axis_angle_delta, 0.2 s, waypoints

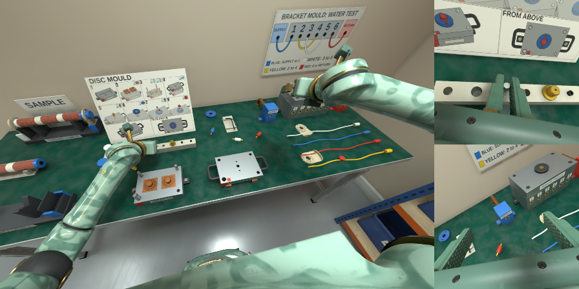R 529 -389 291, 76 -31 -56, -39 -92 -1, 110. L 618 185 63, 77 -13 -62, -17 -99 0, 11. Base. Head -12 51. Camera 151 -16 560, 62 -13 -78, -21 -98 0

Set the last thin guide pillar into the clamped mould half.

right position: 0.0 0.0 0.0
left position: 0.1 0.0 2.2; rotation: -0.18 -0.96 0.20 0.1; gripper: 0.1
